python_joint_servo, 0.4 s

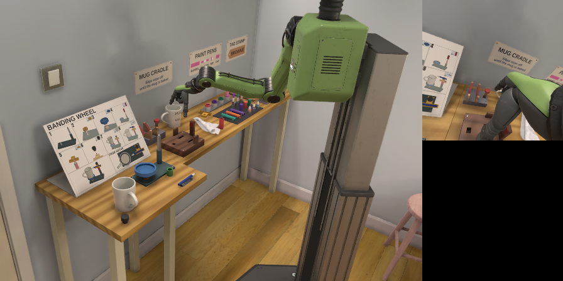R joints 2 33 107 -76 66, 506 -400 204, 23 1 -97, 58 -81 12, 72, tips 15 -12 123, 15 105 124, 7 44 75, -10 40 66. Torso joints 863. Base. Camera 421 1171 892, -4 -88 -47, -100 1 5
arm.servo_j([0.038, 0.581, 1.860, -1.330, 1.156])
arm.gripper.move(0.072)
arm.move_thumb(0.015, -0.012, 0.123)
arm.move_index(0.015, 0.105, 0.124)
arm.move_middle(0.007, 0.044, 0.075)
arm.move_ring(-0.010, 0.040, 0.066)
torso.move(0.863)
base.move(0.000, 0.000, 0.000)

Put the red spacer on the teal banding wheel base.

arm.servo_j([0.040, 0.579, 1.859, -1.331, 1.153])
arm.move_index(0.016, 0.106, 0.124)
base.move(0.000, 0.000, -0.113)
